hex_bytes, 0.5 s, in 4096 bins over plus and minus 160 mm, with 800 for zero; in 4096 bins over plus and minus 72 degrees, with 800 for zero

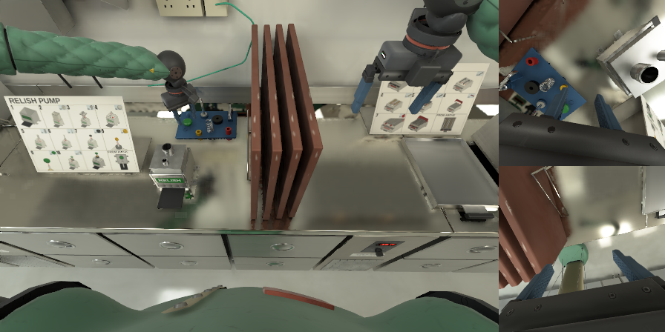R 279 305 364, 0 100 0, 100 0 -2, 110. L -238 588 635, 0 100 -1, -81 0 -58, 50. Base. Camera 1650, 0 82 58, 100 0 0

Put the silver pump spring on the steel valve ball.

7F48107FF8038008000005AE3839A28008008008BB800800800
